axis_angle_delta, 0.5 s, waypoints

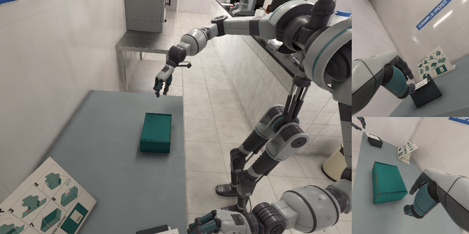R 638 -182 962, 12 12 -99, 65 74 17, 22, tips 22 28 153, 22 88 154, 8 54 92. L 510 557 894, 80 17 -58, -57 -11 -82, 17, tips 22 -43 151, 29 -77 153, 6 -82 153. Base. Camera 637 792 1575, -8 -77 -63, -100 4 8

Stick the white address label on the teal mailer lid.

right position: 0.0 -0.1 0.0; thumb: 0.0 0.0 0.0; index: 0.0 0.0 0.1; middle: 0.0 0.0 0.0
left position: 3.6 0.1 -2.8; rotation: 0.19 -0.98 -0.01 6.9; gripper: 3.0; thumb: -0.1 0.9 0.2; index: 0.0 -0.6 0.2; middle: 0.0 -0.2 0.1
base: 0.0 0.0 0.0
